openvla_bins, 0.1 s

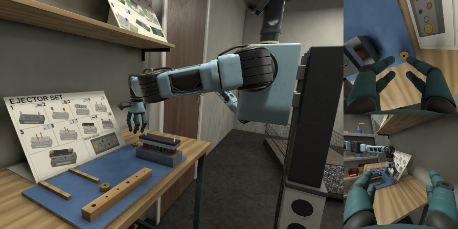R 106 -170 1176, -83 15 -54, -56 -22 80, 112, tips 19 -66 131, 19 66 131, -19 66 131, -19 -66 131. L -167 70 932, -4 98 20, -62 -18 76, 22, tips 19 19 131, 19 -19 131, -19 -20 131, -19 19 131. Base. Camera 1226, 4 -98 -20

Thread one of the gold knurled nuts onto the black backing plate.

128 128 128 128 128 128 255 128 128 128 128 128 128 128 128 128 128 128 128 127 135 130 128 120 127 52 128 128 128 128 128 128 128 128 128 128 128 128 128 128 128
